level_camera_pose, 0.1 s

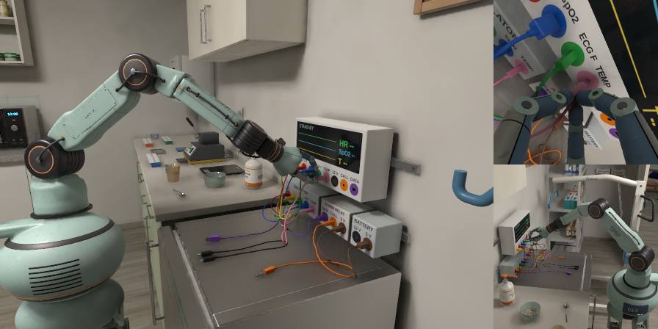R 205 269 921, 78 54 32, 57 -43 -70, 7, tips 0 -12 147, 8 5 146, -11 7 147. Base. Camera 483, 0 24 97, 100 0 0
R551567480578554532557457430007t500500500i500500500m500500500 B500500500

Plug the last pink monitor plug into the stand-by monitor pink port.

R551567480578554532557457430000t500507496i493496496m508495495
